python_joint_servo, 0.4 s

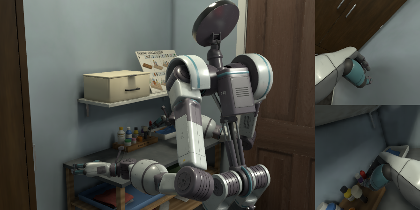R joints 43 23 -40 102 -9 -56 113, 811 -34 110, 57 60 -56, 74 -68 3, 0, tips 23 43 154, 25 70 155, 8 56 79. L joints -28 15 22 126 -62 -51 172, 332 614 98, 91 38 -18, 37 -93 -9, 22, tips 21 -37 154, 30 -80 155, 6 -79 155. Torso joints 512. Base. Camera -1296 1068 718, 86 -47 -19, -48 -88 0
right.servo_j([0.758, 0.400, -0.693, 1.776, -0.149, -0.970, 1.968])
right.gripper.move(0.000)
right.move_thumb(0.023, 0.043, 0.154)
right.move_index(0.025, 0.070, 0.155)
right.move_middle(0.008, 0.056, 0.079)
left.servo_j([-0.480, 0.262, 0.379, 2.202, -1.078, -0.899, 3.010])
left.gripper.move(0.022)
left.move_thumb(0.021, -0.037, 0.154)
left.move_index(0.030, -0.080, 0.155)
left.move_middle(0.006, -0.079, 0.155)
torso.move(0.512)
base.move(0.000, 0.000, 0.000)

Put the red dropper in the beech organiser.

right.servo_j([0.771, 0.423, -0.703, 1.768, -0.091, -0.921, 1.934])
right.move_thumb(0.024, 0.053, 0.151)
right.move_index(0.026, 0.060, 0.152)
right.move_middle(0.008, 0.056, 0.078)
left.move_thumb(0.022, -0.037, 0.154)
left.move_index(0.030, -0.079, 0.155)
left.move_middle(0.006, -0.078, 0.155)
